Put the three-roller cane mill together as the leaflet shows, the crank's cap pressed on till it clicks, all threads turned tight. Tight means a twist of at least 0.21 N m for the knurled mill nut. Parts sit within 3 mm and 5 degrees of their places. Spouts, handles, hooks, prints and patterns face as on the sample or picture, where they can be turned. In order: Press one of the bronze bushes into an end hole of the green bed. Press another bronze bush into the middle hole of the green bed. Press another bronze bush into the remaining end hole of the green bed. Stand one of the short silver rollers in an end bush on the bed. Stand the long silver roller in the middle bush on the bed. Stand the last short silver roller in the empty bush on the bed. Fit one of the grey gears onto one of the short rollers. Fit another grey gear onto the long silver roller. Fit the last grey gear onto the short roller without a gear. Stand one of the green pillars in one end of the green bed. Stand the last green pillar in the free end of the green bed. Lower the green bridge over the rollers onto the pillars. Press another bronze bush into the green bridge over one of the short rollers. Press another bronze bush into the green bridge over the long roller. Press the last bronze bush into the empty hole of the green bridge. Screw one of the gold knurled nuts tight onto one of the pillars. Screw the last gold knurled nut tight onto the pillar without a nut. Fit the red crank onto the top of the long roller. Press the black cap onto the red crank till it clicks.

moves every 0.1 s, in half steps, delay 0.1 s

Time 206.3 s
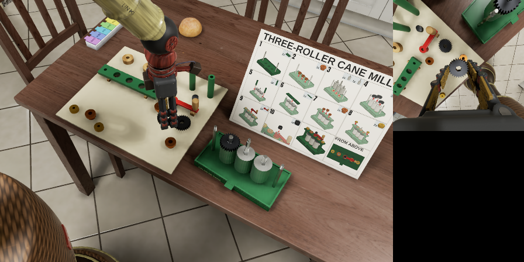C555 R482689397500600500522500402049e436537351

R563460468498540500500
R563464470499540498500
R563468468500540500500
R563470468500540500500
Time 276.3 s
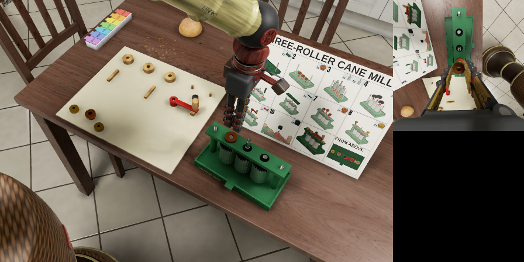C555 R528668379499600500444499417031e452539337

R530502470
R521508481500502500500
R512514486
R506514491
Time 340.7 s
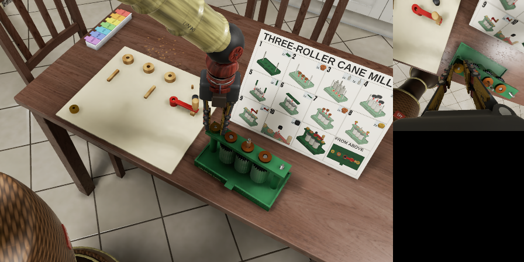C555 R514686388499600500600501490028e451545344

R499496498501520502500
R499496498502512500500
hold
R497496497500504500500
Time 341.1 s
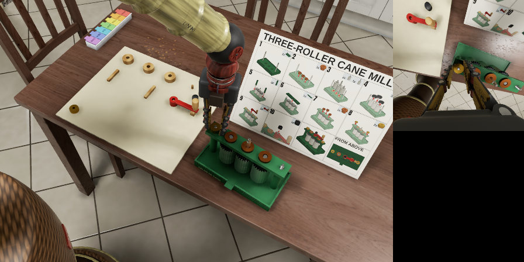C555 R514686388499600500597501477028e451545344

hold
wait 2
R497498497500502500510
R497498497500502500508
hold
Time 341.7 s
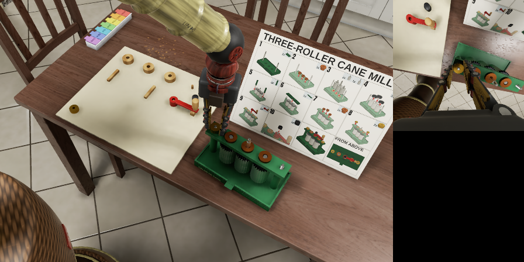C555 R514686388500600500597500476028e451544344

hold
hold
R499498498500500500500
R500496498
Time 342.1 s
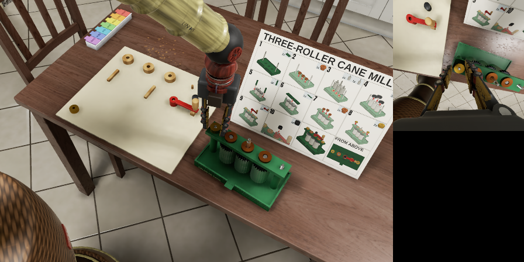C555 R514686388499600500597501476036e451545344

hold
hold
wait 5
R499490498
R499482498
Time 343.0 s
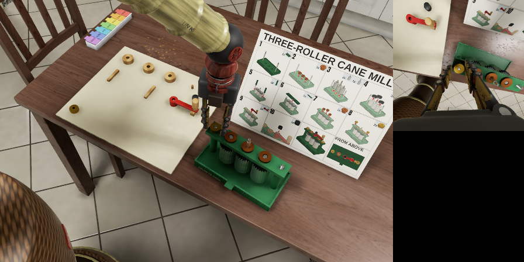C555 R514686388499600500597501476036e451545344

R489464501500496500500
R476452504500490500500
R451452515500478500500
R424466523500466500500
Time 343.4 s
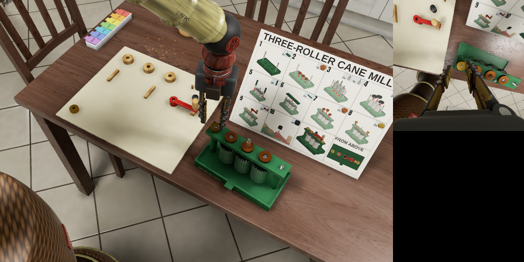C555 R511680389500600500598500480036e448541343

R404484532500452500500
R394496536500442500500
R390508535500434502500
R390516535501430502510
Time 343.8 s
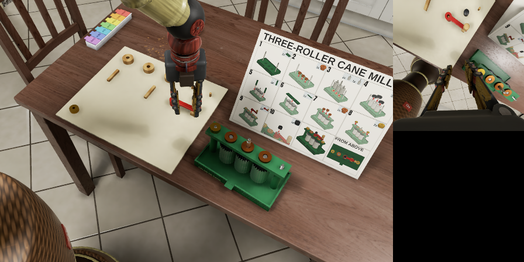C555 R492677395500600500599500515036e437535344

R393520533501426502500
R395522534502424500500
R397524532500424500500
R399524533500424502500
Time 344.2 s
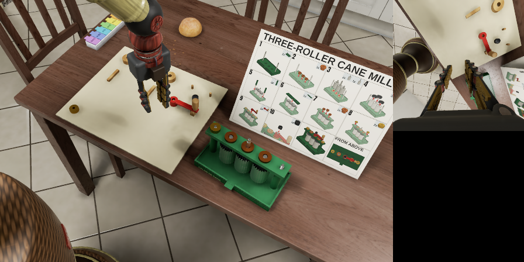C555 R471682403500600500578500562038e427533349

R402526531501422502500
R402528531501422502500
R402528531502424500500
R399528533502424500500
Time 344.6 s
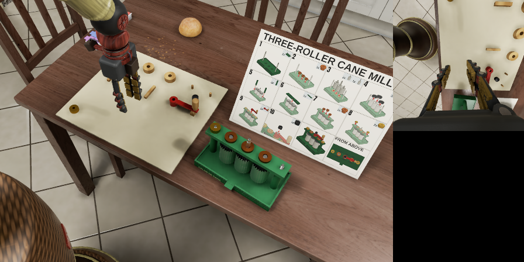C555 R451688410500600499535501594046e419534354

R397530532501424502500
R397532534501426502500
R395536534500430502500
R395538534502434500500
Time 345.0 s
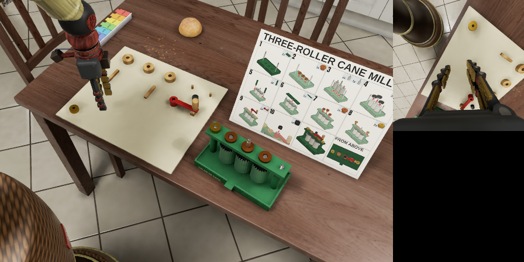C555 R430695417500600499484501599046e411537361

R402536531502442500500
R410536529501450502500
R426532525501462502500
R442530519501472502500
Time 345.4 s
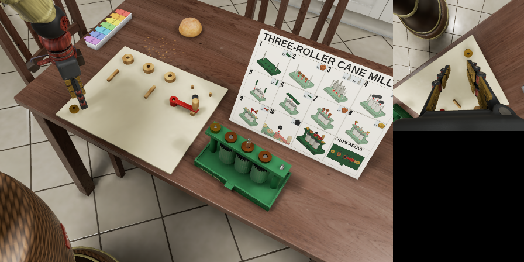C555 R411702423500600499447501585046e401542369

R458524512501482502500
R471520509502488500500
R483516504502494500500
R489514501
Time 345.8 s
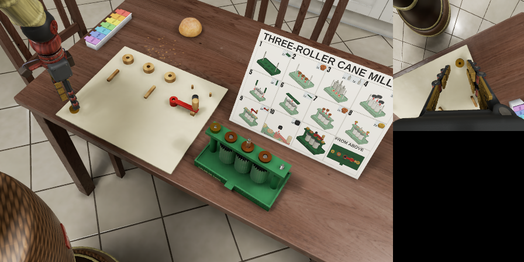C555 R403708426500600500437500577046e396547374

R494510499
R496504499500500500500
hold
hold
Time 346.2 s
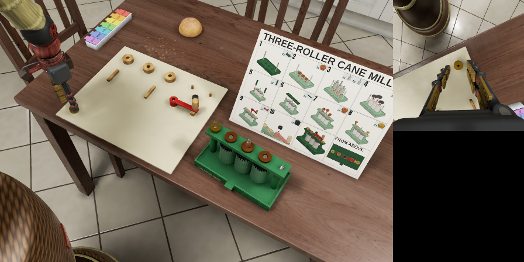C555 R402710426500600500436500577046e395549376

R500496498
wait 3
R500502498
R501508496500498500500
R503522497
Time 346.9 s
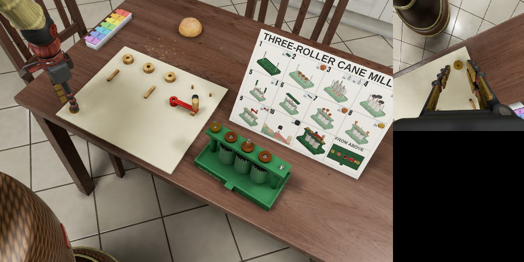C555 R402710427500600500436500577046e396549376

R502528499500500500472
R500524498
R499510498502500500500
hold
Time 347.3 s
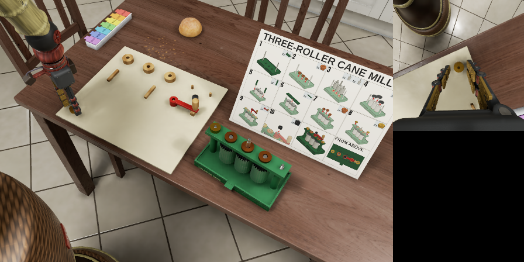C555 R403716426500600499436500577045e396553379

R499498496
hold
hold
hold
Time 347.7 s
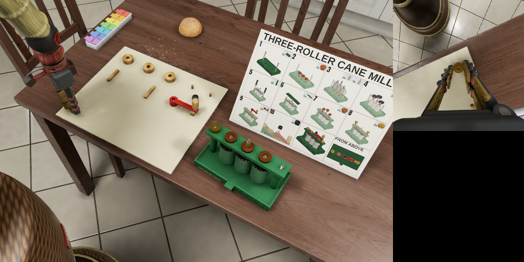C555 R403716426499600500436500577029e396553379

R500492498
R503484497500498500500
R522470487500494500500
R545458476500488500500
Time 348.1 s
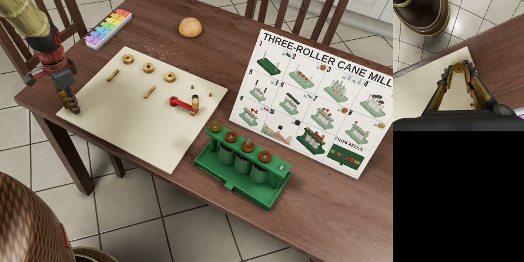C555 R403715426499600500436500577028e396553378

R573452464500478500500
R589452458500470500500
R598454454499464498500
R600454455499462498500
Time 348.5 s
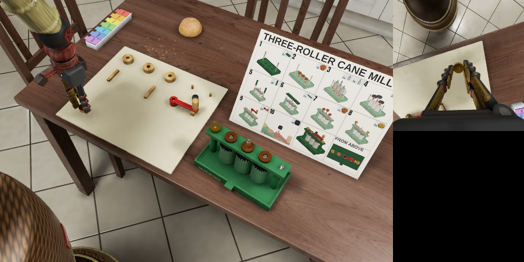C555 R416707420499600500426499567028e404546371

R600456453499458498500
R602458453500454498500
R602458453500450498500
R603460451499448498500
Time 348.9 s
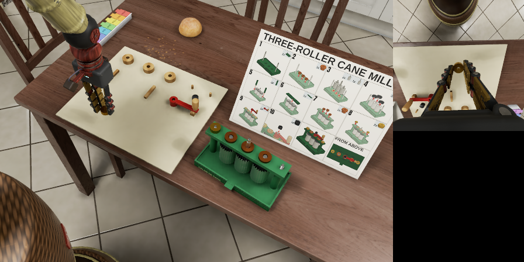C555 R436699412499600500410499543028e414540362

R603460451499446498500
R602460453499446498500
R600460455499446498500
R600462455499444498500
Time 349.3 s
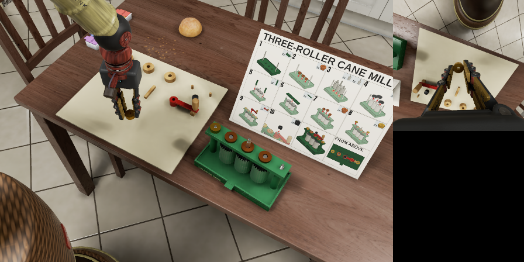C555 R454693403499600500401499512028e423536353

R598462454500444498500
R598462454500444498500
R598462454499444498500
R597464456499444498500
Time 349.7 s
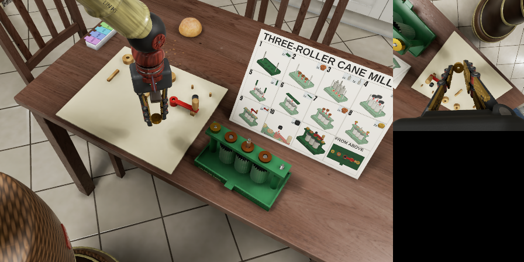C555 R476685393499600500405499470028e431534345

R597466456499444498500
R598468454500444498500
R602466453500444498500
R603466451500444498500
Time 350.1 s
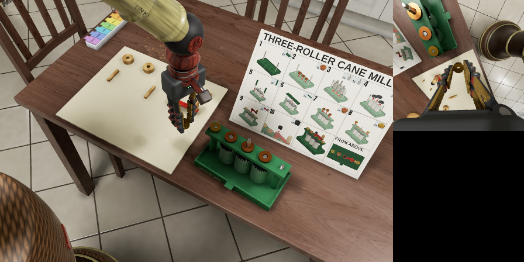C555 R496678385499600500424499436028e438534340

R603470451499444498500
R603472451499446498500
R605474452499448498500
R605476450500450498500
